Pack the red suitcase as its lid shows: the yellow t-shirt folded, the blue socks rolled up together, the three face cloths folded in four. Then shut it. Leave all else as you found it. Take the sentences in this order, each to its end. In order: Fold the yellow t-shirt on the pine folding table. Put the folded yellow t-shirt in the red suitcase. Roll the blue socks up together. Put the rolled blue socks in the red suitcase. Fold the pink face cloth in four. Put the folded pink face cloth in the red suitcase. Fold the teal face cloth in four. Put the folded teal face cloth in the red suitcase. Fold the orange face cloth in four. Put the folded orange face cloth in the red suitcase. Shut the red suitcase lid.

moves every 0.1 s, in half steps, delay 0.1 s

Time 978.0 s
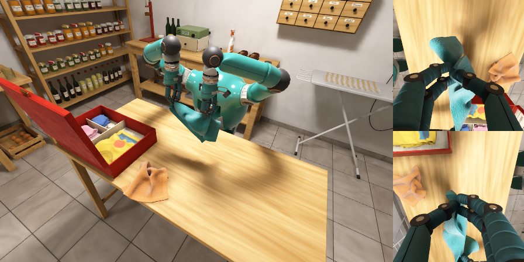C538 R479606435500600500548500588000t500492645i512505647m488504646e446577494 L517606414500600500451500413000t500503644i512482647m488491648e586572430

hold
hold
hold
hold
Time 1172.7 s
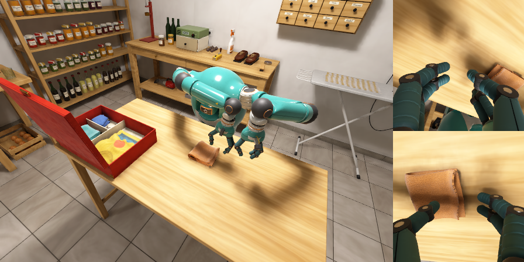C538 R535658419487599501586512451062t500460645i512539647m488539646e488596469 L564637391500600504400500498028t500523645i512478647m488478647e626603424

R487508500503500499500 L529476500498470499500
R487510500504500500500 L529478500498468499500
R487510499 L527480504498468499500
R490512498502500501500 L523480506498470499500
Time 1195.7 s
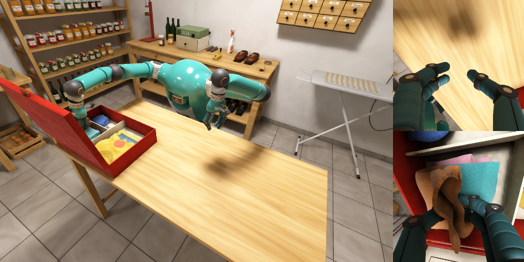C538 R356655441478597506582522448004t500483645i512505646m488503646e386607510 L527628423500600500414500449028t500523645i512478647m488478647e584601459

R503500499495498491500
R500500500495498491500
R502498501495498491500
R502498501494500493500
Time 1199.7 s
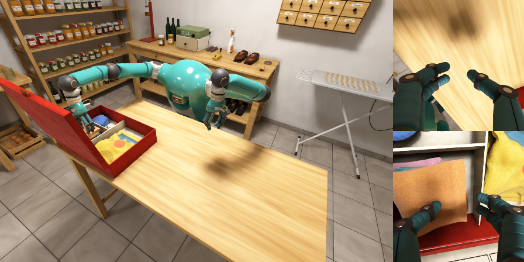C538 R365653436507599488587489451056t500463646i512536646m488536647e380607514 L527628423500600500414500449028t500523645i512478647m488478647e584602459

R505500498
R503500499
R500500500
hold
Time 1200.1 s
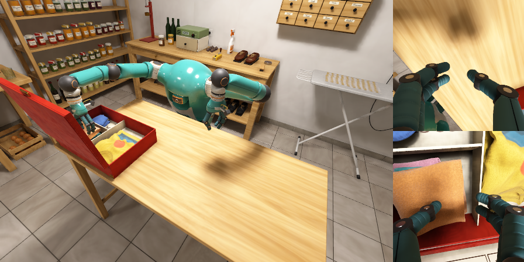C538 R366653436506599489587489451056t500463646i512536646m488536647e381607513 L527628423500600500414500449028t500523645i512478647m488478647e584602459

Le505488504
R502494501499500502500
R502488501500500504500
R504488502502502505500
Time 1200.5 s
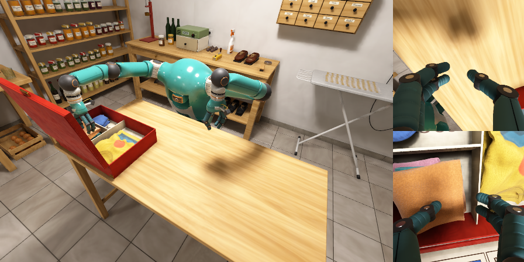C538 R366652436505599489587490451056t500463646i512536646m488536647e381605514 L527628423500600500414501449028t500523645i512478647m488478647e585600459

R504480500502502505500
R505478503503500508500
R505478503503500508500
R505478503501500507500
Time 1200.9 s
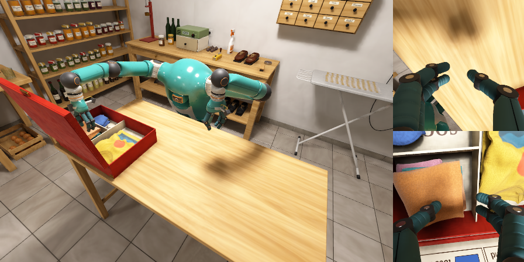C538 R367648436500600491587495450056t500463646i512536646m488536647e382603513 L527628423500600500414501449028t500523645i512478647m488478647e585600459

R504480502502502505500
R502484501502502505500
R504488500
R502494501501500503500
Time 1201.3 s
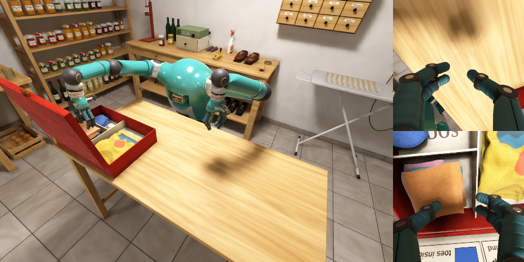C538 R368644436496600492586499450056t500463646i512536646m488536647e384600513 L527628423500600500414500449028t500523645i512478647m488478647e585600459

R500498500
hold
hold
hold
R513500500
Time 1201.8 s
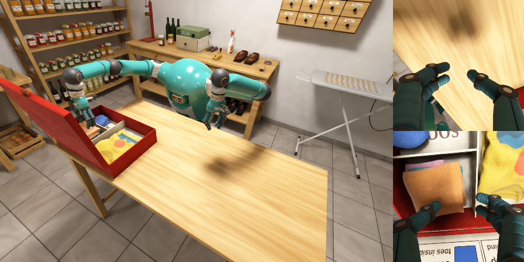C538 R368644436495600492586500449056t500463646i512536646m488536647e384600513 L527628423500600500414500449028t500523645i512478647m488478647e585600459

R527500499501500503500
R540500499504500506500
R547500498504500506500
R550500497504500506500
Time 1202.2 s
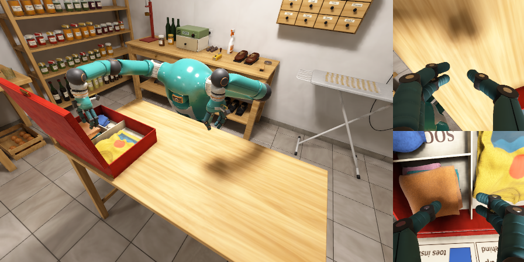C538 R373644436493600493586503450056t500463646i512536646m488536647e384600513 L527628423500600500414500449028t500523645i512478647m488478647e585600459

R550498497504500506500
R552498498504500506500
R552500498504500506500e520484494
R550502497504500506500e521488492
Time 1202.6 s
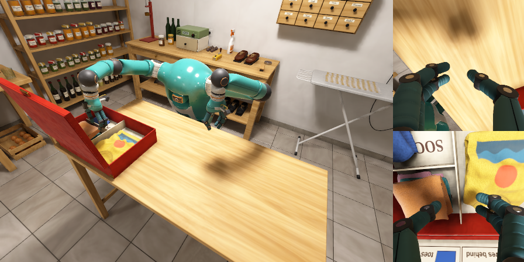C538 R384644436488599496586508450056t500463646i512536646m488536647e387598512 L527628423500600500414500449028t500523645i512478647m488478647e585600459

R547500498502502505500
R540500499502502505500
R527500499
R513500500
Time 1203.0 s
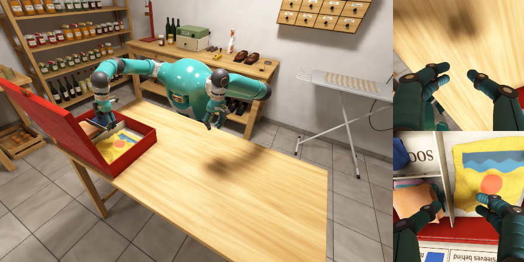C538 R394644435484599497585513449056t500463646i512536646m488536647e391596509 L527628423500600500414500449028t500523645i512478647m488478647e585600459

hold
hold
R501488498495498502500
R502474496488496503500
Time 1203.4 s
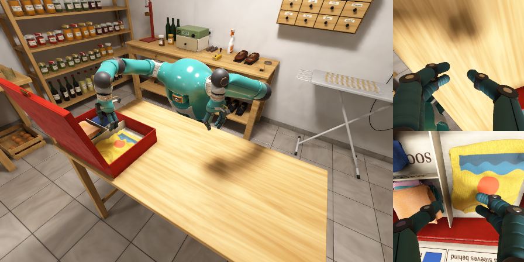C538 R395644435483599497585513449056t500463646i512536646m488536647e391596510 L527628423500600500414500449028t500523645i512478647m488478647e585600459

R503458495479496501500
R501450494475496502500
R499448493472496503500
R499448493474496503500e477472536
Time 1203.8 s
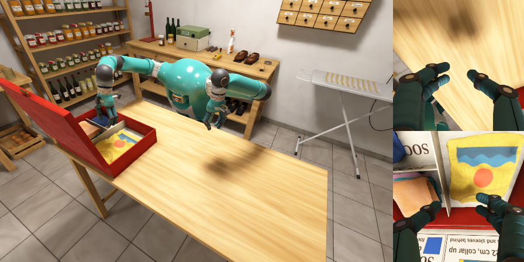C538 R396636434482597484586508450056t500463646i512536646m488536647e387592514 L527628423500600500414500449028t500523645i512478647m488478647e585600459

R499446493474496503500
R499446493474494503500
R497446492472496503500
R497444492471498504500
